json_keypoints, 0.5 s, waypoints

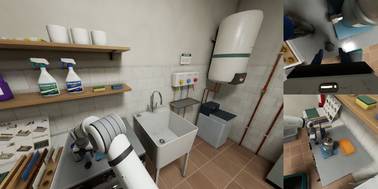R 565 374 101, 10 0 -100, -4 -100 0, 52. Camera 14 127 721, 91 -23 -33, -25 -97 0
{"arm": {"points": [553.0, 374.1, 220.3, 565.9, 410.2, 101.0, 563.3, 337.8, 100.8]}}

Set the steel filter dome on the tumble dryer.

{"arm": {"points": [536.1, 320.4, 324.9, 608.9, 357.7, 230.0, 609.5, 285.4, 229.6]}}
